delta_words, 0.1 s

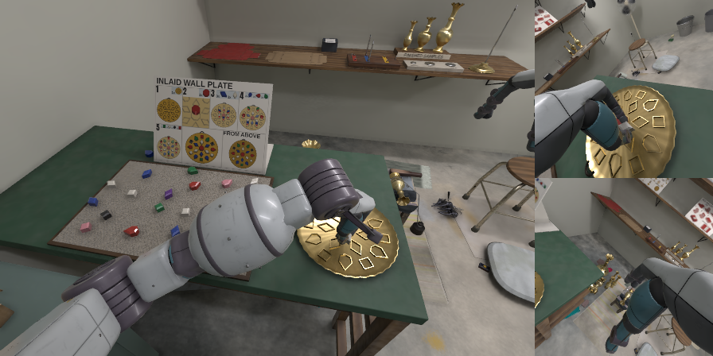R 552 293 500, 0 100 0, -11 0 99, 119, tips 21 -13 152, 30 130 154, 6 130 155. L 202 518 367, 1 100 1, -71 1 -71, 7, tips 21 -37 153, 24 -73 155, 9 -56 78. Base. Camera 1433, 0 67 74, 100 0 0

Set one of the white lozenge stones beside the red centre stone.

R left 1 tipaway 0t500500500 L right 24 down 11 near 7 ccw 5 close 7t502489498i502510497m500501501 B500500500
